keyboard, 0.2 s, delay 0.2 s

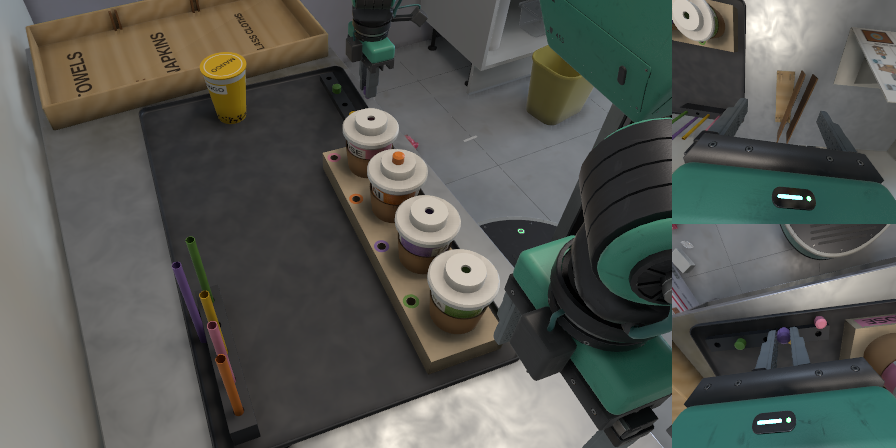R 60 687 943, -1 100 0, 39 0 -92, 18. L 161 419 187, 0 100 0, 35 0 -94, 99. Camera 1516, 0 76 65, 100 1 0

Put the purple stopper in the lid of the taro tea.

R> d21 r19 s39 q1 x6
